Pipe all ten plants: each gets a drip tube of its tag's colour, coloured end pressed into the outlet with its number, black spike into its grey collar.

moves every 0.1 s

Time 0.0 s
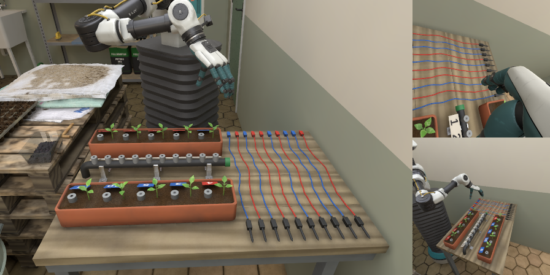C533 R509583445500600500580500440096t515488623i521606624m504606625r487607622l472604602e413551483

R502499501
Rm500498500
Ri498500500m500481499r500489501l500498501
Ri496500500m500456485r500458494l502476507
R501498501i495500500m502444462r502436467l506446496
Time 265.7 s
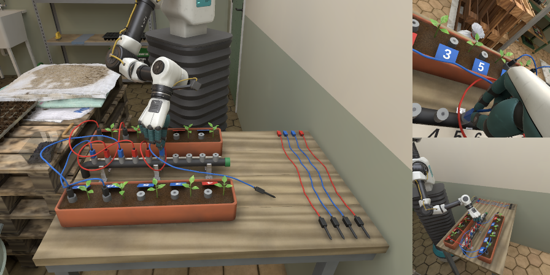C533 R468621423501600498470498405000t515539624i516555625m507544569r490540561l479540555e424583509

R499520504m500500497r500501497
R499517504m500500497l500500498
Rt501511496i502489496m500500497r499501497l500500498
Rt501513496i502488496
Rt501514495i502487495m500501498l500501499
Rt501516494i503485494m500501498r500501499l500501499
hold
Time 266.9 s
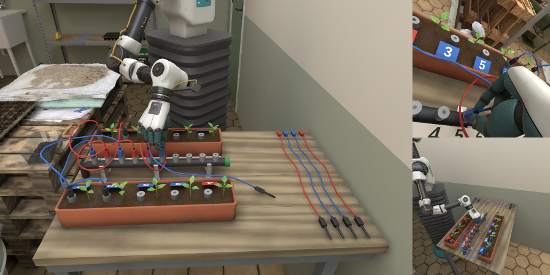C533 R468623423501600498469499405004t515534624i516560625m507544570r490541562l478540556e424584510

R500492501499500500500t500493501i499507501m499500504r500500502l500500502
R502480501t500498500i500502500m499500505r500500502l500500502
R503474501499500501500t500501500i500499500r500500502
R507470499499500501500m500499502r500500502
R511470496499499501500m500499500l501500501
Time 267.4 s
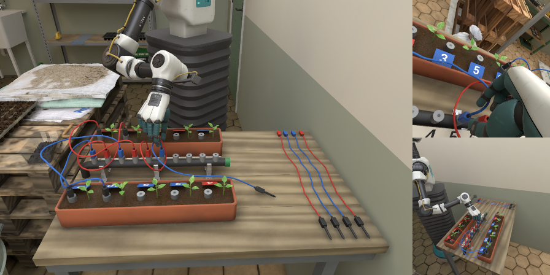C533 R468614423500600497469497405010t515529625i515565626m506544575r490541564l478540558e422581507

R521475493499498499500r500499501
R530481491499497497500r500499501
R539489488500496495500l500499501
R546495486500495494500
R549499484500495494500
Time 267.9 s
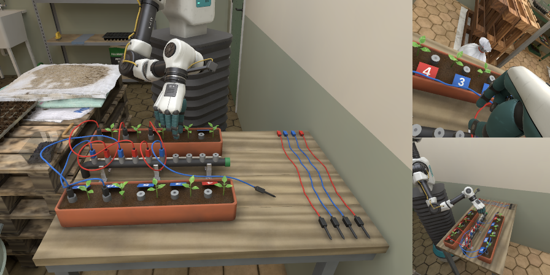C533 R485607417507600496475498403009t515529625i515564626m506543574r490540566l479539560e441586503

R549499484499495494500
R546498486499495494500
R539498488499496495500
R528499492499497497500
R518499496499498498500
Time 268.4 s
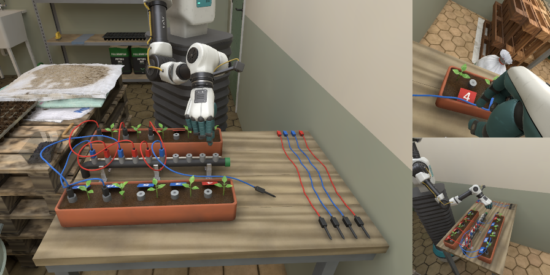C533 R506607410515599497482499402009t515529625i515564626m506543574r490540566l478539560e463587501

R508498499
hold
R500498501
hold
B501501499
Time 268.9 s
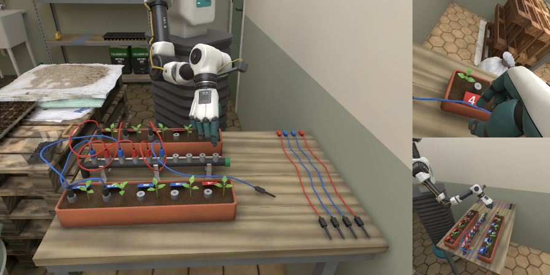C533 R509607409516599496483499401009t515529625i515564626m506543574r490540566l478539560e465587500

B507507493
B518518484
B527528475
B530531472
B526527476
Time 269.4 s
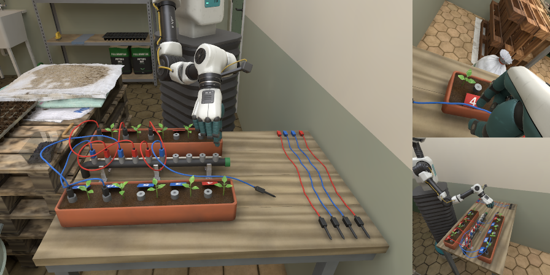C533 R512606409516599495477499403009t515529625i515564626m506543574r490540566l478539560e475587502

B516516486
hold
hold
hold
hold
